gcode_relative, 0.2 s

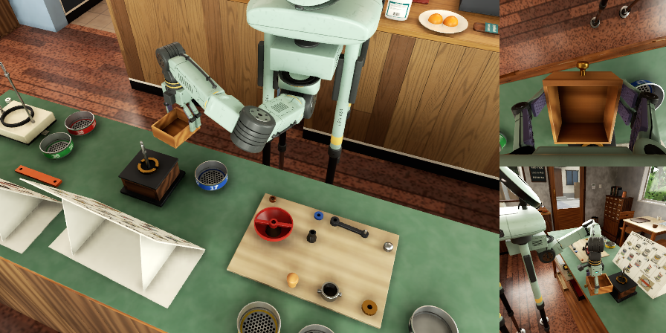R 381 -356 925, 0 -1 -100, 30 96 -1, 101. Base. Camera 1274 217 1812, -63 -24 -74, -33 94 -2

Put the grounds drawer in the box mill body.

G91 G1 X3.4 Y-11.1 Z-35.7 A0.3 B-0.1 C9.0 S87.9
